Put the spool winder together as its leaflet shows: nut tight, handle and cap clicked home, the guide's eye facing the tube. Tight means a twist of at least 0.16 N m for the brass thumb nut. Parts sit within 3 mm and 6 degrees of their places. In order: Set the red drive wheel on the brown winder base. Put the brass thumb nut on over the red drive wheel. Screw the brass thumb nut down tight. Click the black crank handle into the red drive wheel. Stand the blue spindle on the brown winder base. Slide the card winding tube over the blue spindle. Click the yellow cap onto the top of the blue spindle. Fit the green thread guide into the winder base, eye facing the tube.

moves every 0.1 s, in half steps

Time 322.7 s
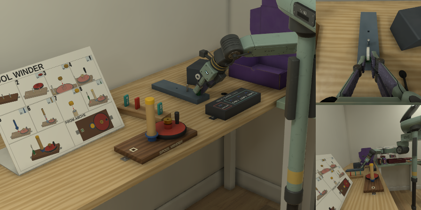C524 R531686709457578546572500569013e647643693

R500472498500500500494
R497458488
R493456471
R483462444502498502500
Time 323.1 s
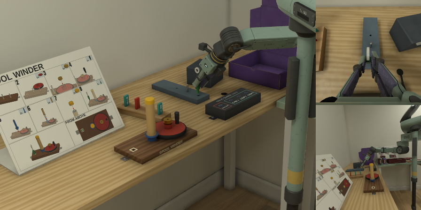C524 R530677705456577546572500569013e646638694

R473476421
R464484412502496500500
R461488418500494498500
R469494441
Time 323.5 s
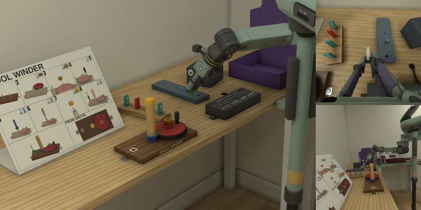C524 R523674688455577545570500571013e635635696

R479496462500496500500
R492498483
hold
hold
hold
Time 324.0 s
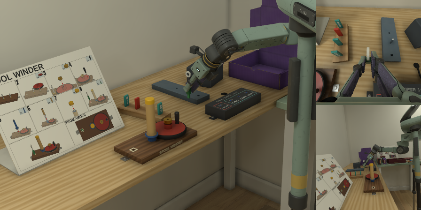C524 R521674684454577544569500572013e630634697

B496500500
B484500500
B467499500
B454499500
